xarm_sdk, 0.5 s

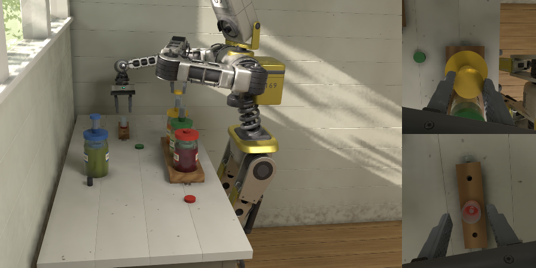R 490 -363 114, -4 26 -96, 99 11 -1, 50. L 263 -136 275, -6 -26 -96, -97 23 0, 39. Base. Camera 518 1670 750, -19 -92 -34, -98 18 5
right.set_servo_cartesian([490.3, -362.7, 114.0, -179.5, -15.3, 96.4])
right.set_gripper_position(383)
left.set_servo_cartesian([263.3, -136.1, 274.9, -179.8, -15.2, -103.6])
left.set_gripper_position(299)
base.move(0.0, 0.0, 0.0)

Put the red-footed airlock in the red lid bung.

right.set_servo_cartesian([491.2, -363.1, 106.0, -180.0, -15.0, 96.5])
left.set_servo_cartesian([263.3, -135.9, 272.0, -179.8, -15.2, -103.6])
left.set_gripper_position(222)
base.move(-0.1, 0.0, 0.0)
